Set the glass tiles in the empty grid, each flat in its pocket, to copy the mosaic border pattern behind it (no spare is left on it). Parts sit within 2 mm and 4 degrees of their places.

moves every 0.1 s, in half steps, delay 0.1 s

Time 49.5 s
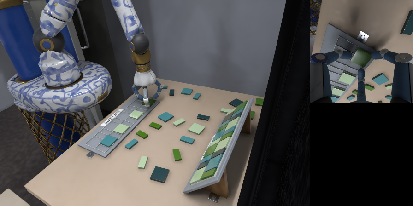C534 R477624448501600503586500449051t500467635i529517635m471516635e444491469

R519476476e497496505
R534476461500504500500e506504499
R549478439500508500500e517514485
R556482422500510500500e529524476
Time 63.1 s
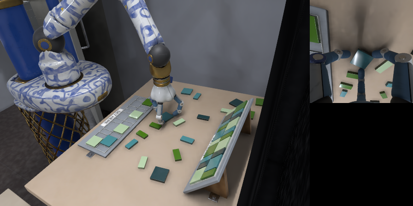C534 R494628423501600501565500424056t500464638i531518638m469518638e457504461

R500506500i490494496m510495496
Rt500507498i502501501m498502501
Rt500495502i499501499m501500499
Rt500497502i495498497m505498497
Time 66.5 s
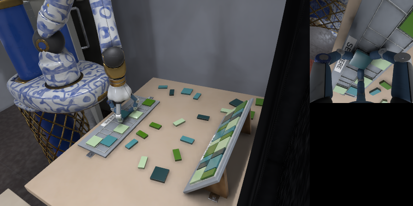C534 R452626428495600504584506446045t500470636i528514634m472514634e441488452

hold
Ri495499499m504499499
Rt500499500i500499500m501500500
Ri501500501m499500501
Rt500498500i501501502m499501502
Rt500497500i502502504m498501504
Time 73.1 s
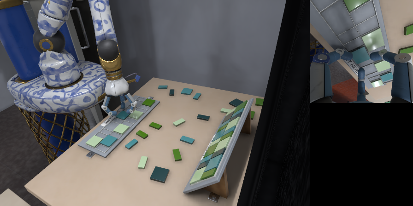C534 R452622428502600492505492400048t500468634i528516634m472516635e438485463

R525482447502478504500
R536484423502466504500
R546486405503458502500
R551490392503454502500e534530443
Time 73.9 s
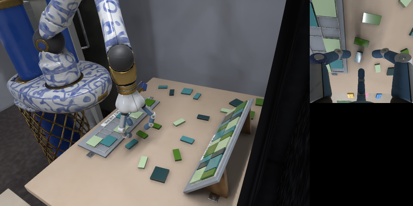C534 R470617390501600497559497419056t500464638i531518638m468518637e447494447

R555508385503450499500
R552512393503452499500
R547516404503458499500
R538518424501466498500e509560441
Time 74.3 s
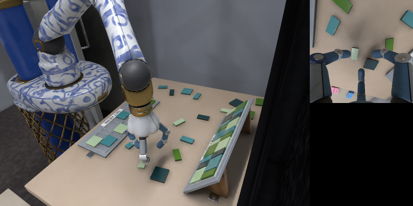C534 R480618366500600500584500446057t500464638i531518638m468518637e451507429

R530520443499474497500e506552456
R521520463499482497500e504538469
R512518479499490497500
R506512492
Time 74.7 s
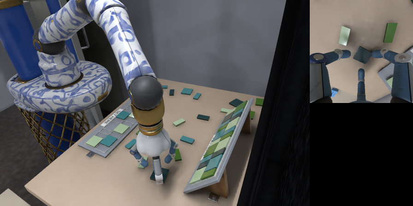C534 R485622355500600501592500462057t500464638i531518638m468518637e453519418

hold
hold
R500500500
hold
hold
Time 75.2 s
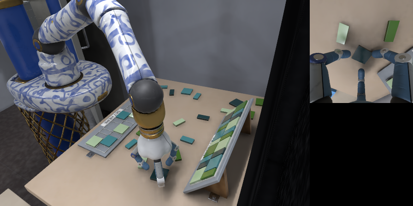C534 R486624354501600500593499462057t500464638i531518638m468518637e453520417

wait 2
R502508501
R501518503
R501520503
R500518500
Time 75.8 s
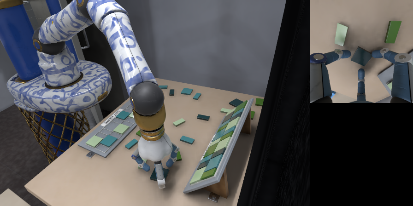C534 R486626355501600500593499462057t500464638i531518638m468518637e453521416

R500512500
hold
hold
R500506500t500505495i495497494m505497495
R500508500t500511494i491495494m510494495
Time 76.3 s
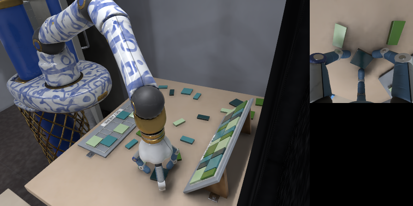C534 R486628355501600500593499462057t500464638i531518638m468518637e454522416

R500508500t500511496i490494496m510494496
Ri502501501m499501501
Rt500495503i498500499m502500499
Rt500497502i494498497m506498497
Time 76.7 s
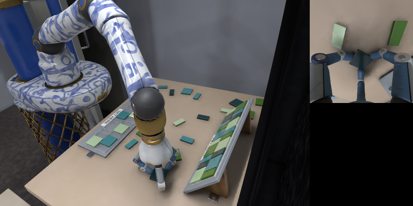C534 R486629355501600500593499462045t500472634i528515635m472515634e454523416

Rt500500501i490495495m510495495
Rt500502500m509496496
hold
Ri491497497
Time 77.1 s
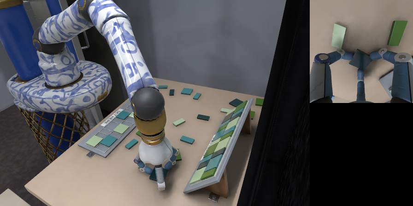C534 R486629355501600500593499462045t500470635i528514633m472514633e454523416

hold
hold
R498492506
R496484517
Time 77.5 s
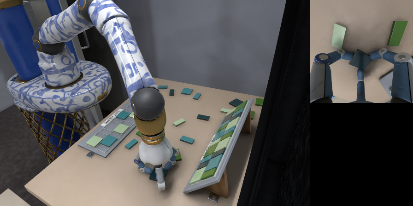C534 R486629355501600500593499462045t500470635i528514633m472514633e454523416

R492478536500502500500i491498497m509498497
R486478556502504501500
R479478580502504501500
R475482599501506503500
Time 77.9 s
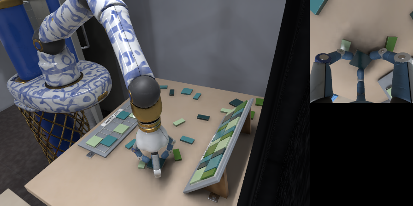C534 R484625364501600501592499460045t500471635i528514634m472514633e453516421

R474484616501506503500
R472488622502506504500e489446575
R469490622503506502500e487452576
R471494623503506502500e483456571
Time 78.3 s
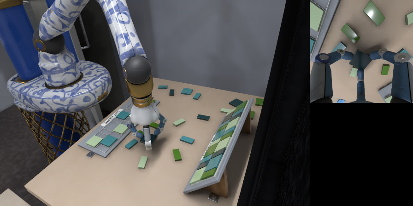C534 R478622389500600501590500457045t500471635i528514634m472514633e451502436

R471496626502508504500
R470496625502508504500
R470498625502506504500
R471502623502506504500
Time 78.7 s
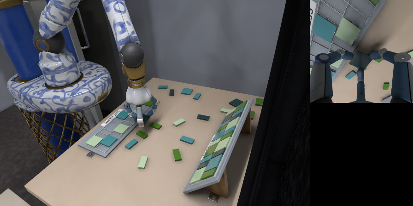C534 R472621416499600502588502452045t500471635i528514634m472514633e446493451

R473504613503506502500t500502499i491499496
R476504602503504502500
R478504585503504502500
R483506566
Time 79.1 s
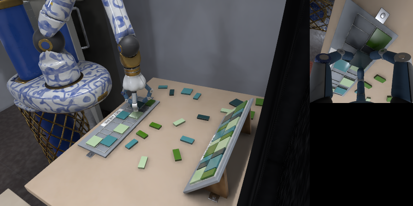C534 R466622440497600503586504449045t500471635i528514633m472514634e441488463

R489508544502502501500m509499497
R493508527
R498506513i491499497
R499502504
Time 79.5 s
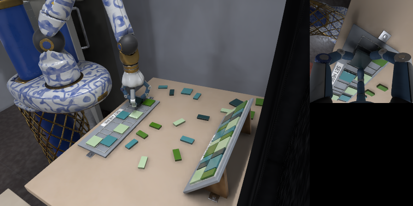C534 R464624449497600504585505448045t500471635i528514633m472514634e440487468

hold
R500500500
Rm510499497
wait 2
R500502500497500498500m510498496
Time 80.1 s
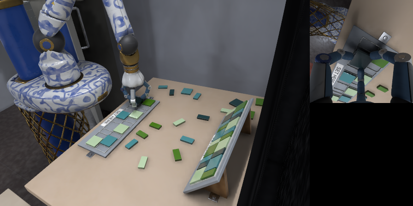C534 R464624449497600504585505448045t500471635i528515634m472515634e440487468

R500504500493500493500
R499508502
R500510500495500497500t500501500
R500510500
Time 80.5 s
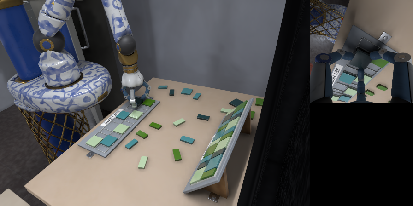C534 R464625449500600501585501447045t500471635i528515634m472515634e440487468

hold
R498502499
Ri492497496m509497496
hold
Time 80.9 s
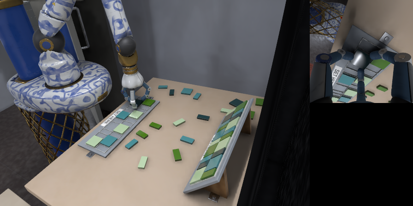C534 R464626449501600500585499448044t500472635i528514634m472514634e441488468

Ri491497496
hold
hold
R500498500m508498497
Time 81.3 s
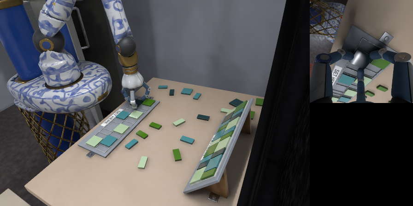C534 R464626449501600500585499448044t500472635i528514633m473514634e441488467

hold
R500498500
hold
hold
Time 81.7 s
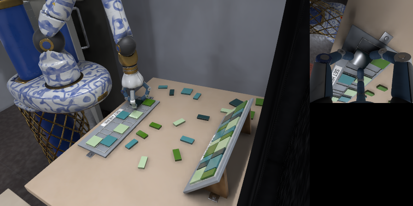C534 R464626449501600500585499448044t500472635i528513633m472513634e441488468

Rm508498497
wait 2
R503498499503498509500
R503498499506496516500
R501500498504498512500
hold
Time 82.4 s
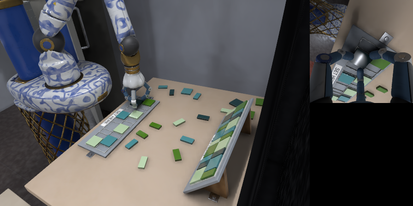C534 R464626449494600502586506449044t500472635i528513633m472513633e442489470

R498502499
R500502500
hold
hold
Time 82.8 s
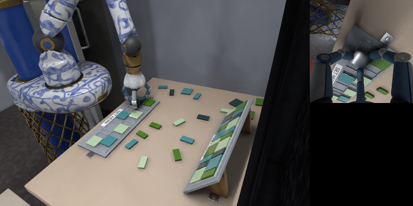C534 R464626449492600502586508449044t500472635i528513633m472513633e443490471

R500496500
R498494499
hold
hold
hold
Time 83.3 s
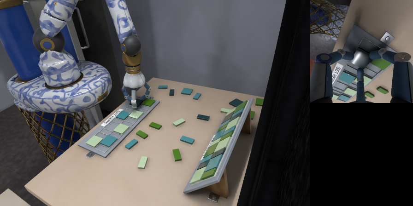C534 R464625449493600502586508449044t500472635i528513633m472513633e443490471

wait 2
R503500499501498503500
R503502499501496506500e508510513
hold
R500502500
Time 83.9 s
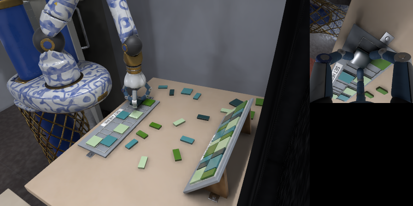C534 R464626449491600502586509450044t500472635i528513633m472513633e444491472

R500502500i492498497
hold
hold
R500502500t500500499i494499498m506499498
Ri498500499m502500499
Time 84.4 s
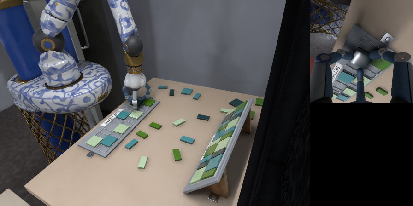C534 R464626449490599502586510450044t500472635i528513633m472512633e444491472

Rt500499500i501500500m499500500
Ri501501500m499501500
Rt500498500i502501500m498502500
Rt500497500i503502501m497502501
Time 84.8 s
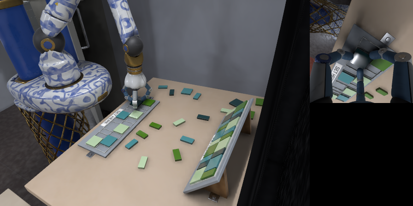C534 R464626449490599502586510450045t500471635i528513633m472512633e444491472

Rt500495502i503502503m497502503
Rt500496500i500502501m499502501
Rt500498500i499502500m501502500
Ri498502499
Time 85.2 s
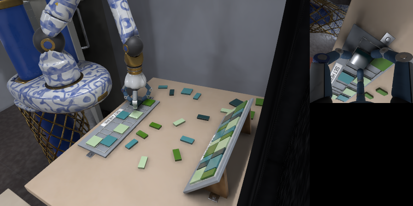C534 R464626449490599502586510451052t500466636i531515635m469515635e444491472

Rm501501500
hold
R500498500
R500496500
R498494499
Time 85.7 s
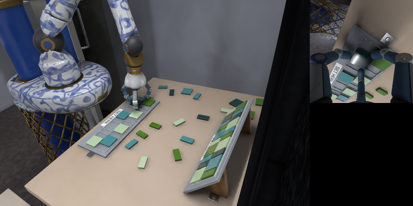C534 R464626449490599502586510451051t500466635i529517634m470516634e444491472

R498494499
R500492500t500500499
hold
hold
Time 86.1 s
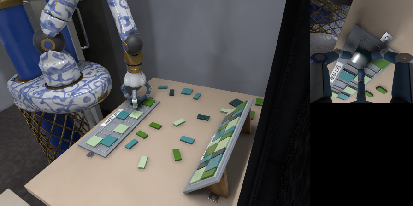C534 R464624449490599502586510450051t500466635i529517634m470516634e443490472

hold
R500492500500504500500t500502499i499499500m501500500
R500486500501510498500t500503499i496498498m504498498
R497484501502520494500t500502499i498499499m502499498
R498486499501532491500t500501500m502499499
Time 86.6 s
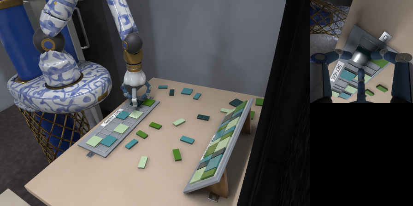C534 R464623449491600503585510448049t500468634i528516634m472516634e441489473

R498490499502542489500t500504498i496497498m505498498
R497496501502548489500t500500501i499499499m501500499
R498502499504544491500t500501499i496498498m504498498
R497506501504536491500t500499500i501501501m499501501
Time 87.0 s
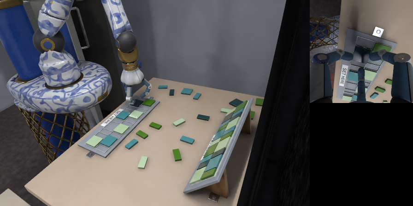C534 R464621449499600506567505426041t500471633i525514632m475514632e438486470

R498508499503524495500i499500500m501499500
R498508499502514497500i502501501m498501501
R500506500501508498500
R500504500
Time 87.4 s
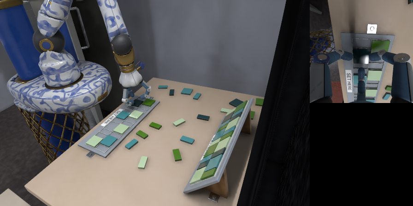C534 R464622449505600508551505414042t500470633i524514632m476514632e438485465

hold
hold
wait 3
R498504499
R497510501
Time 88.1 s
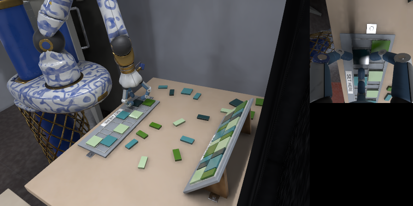C534 R464623449505599508550505413044t500470633i526515632m474515632e438485465

R499512502
R500508500
hold
R500502500
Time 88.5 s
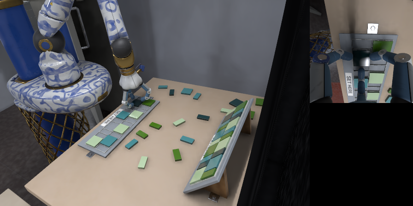C534 R464625449505599508550505413044t500470633i526515632m474515632e440487463

R501500503e503502507
R502500504e503502509
R504500505
R504500505
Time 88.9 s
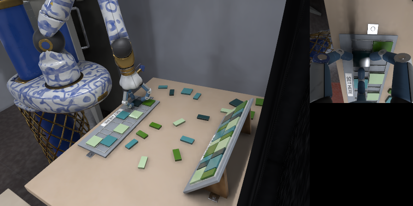C534 R464625449505599509550505413044t500470633i526515632m474515632e440487464

R504500505
R502500504
hold
hold
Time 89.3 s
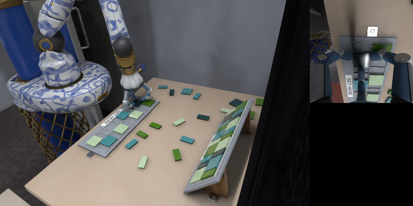C534 R465625450505599508550505413044t500470633i526515632m474515632e440487465

R500496500
R498494499
R499490497
R499490497
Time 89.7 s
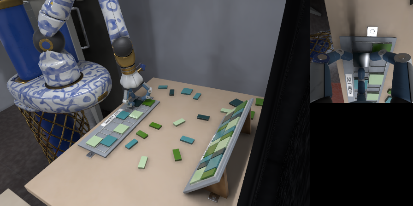C534 R465624450505599509550505413044t500470633i526515632m474515632e440487466

R498492499
hold
R500498500
hold
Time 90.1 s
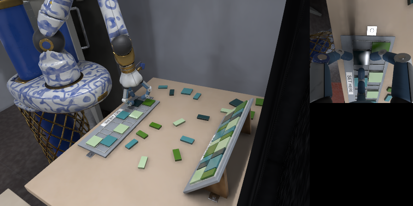C534 R464623450505599509550505413044t500470633i526515632m474515632e438486466

hold
hold
R500492500500506500500
R500486500497514501500
R500484500495530504500
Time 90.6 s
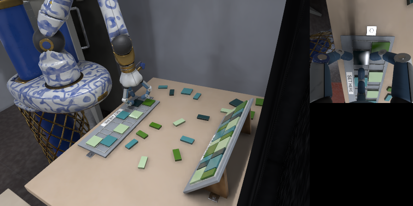C534 R465622450506599508548505413044t500470633i526515632m474515632e438485467

R500488500491546506500
R502492501488560506500
R501498503487568505500
R499504502488562504500
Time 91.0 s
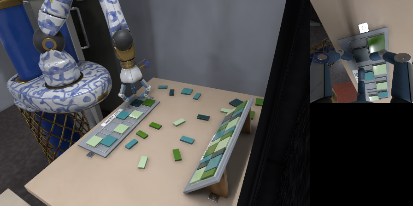C534 R464620450503600502518501402044t500470633i526515632m474515632e435485476

R500510500489552502500
R501512498490536500500
R500514500493522500500
R499510502497510501500
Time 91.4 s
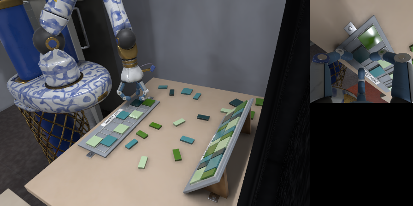C534 R464621450500600493480494402044t500470633i526515632m474515632e437490487

R500506500
R500502500
hold
hold
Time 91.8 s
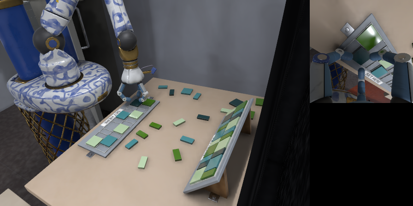C534 R464623450499600492476492403044t500470633i526515632m474515632e438491488

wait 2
R499504502
R498508503
R499510502
R498510499
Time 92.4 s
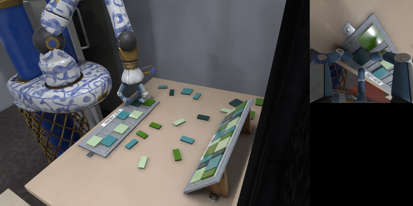C534 R464624450499600492476492403044t500470633i526515632m474515632e439491488

hold
hold
hold
R499500494
R498500492
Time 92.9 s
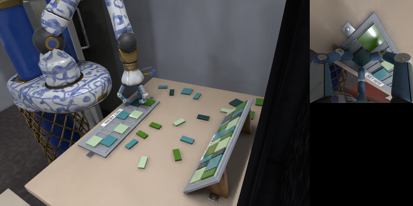C534 R464625450499600492476492403044t500470633i526515632m474515632e440492487

R498500492e502502501
R497500493
R499500494
hold
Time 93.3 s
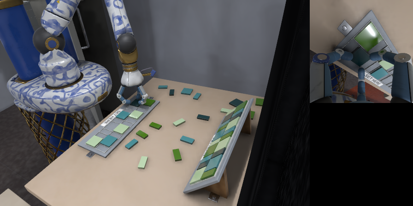C534 R463625449499600492476492403044t500470633i526515632m474515632e440492487

hold
R499496502
R499494502
R501490503
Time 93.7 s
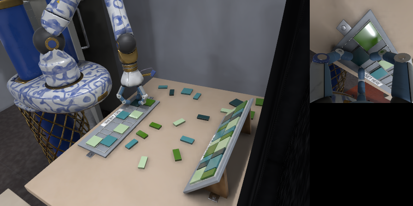C534 R463625448499600492476492403044t500470633i526515632m474515632e440492487

R501490503
R501492503
R500496500
hold
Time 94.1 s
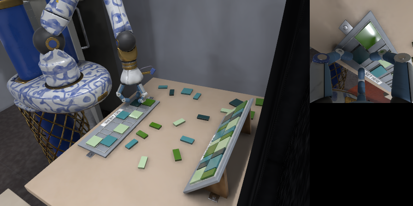C534 R463623449499600492476492403044t500470633i526515632m474515632e438491488

hold
R503492492t500501500i498499500m502499500
R507484483500498500500t500503500
R515482467502496501500
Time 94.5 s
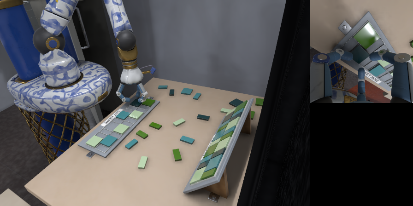C534 R464622448500600492476492403042t500470633i525514632m475514632e438491488

R526482448503492499500t500503499i498499499m502499499
R539484425503490499500t500501500i499500500m501500500
R548486406503488499500t500502499i497499499m503498499
R554490394503486499500t500500501i500500501m500500501
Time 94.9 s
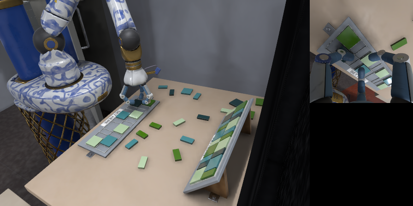C534 R470618435500600494482494402038t500473632i523513632m477514632e441491481

R557494386503484499500e552534431
R558498384503484499500e553542430
R557500386503484499500e548546424
R558504384504484498500e542550417
